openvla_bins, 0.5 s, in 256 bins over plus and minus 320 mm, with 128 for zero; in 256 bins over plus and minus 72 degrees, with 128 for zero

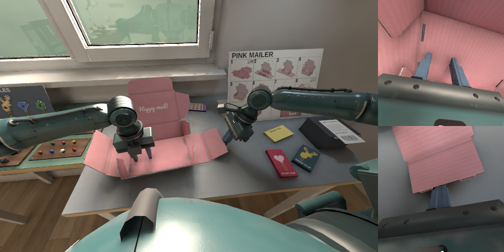R 137 66 520, -35 71 61, -12 -68 73, 0. L -167 110 480, 0 70 71, 97 -17 17, 39. Base. Head -15 45. Camera 430, 0 -71 -70

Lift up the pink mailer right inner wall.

116 121 118 127 104 141 0 128 128 128 128 128 128 93 128 128 128 128 128
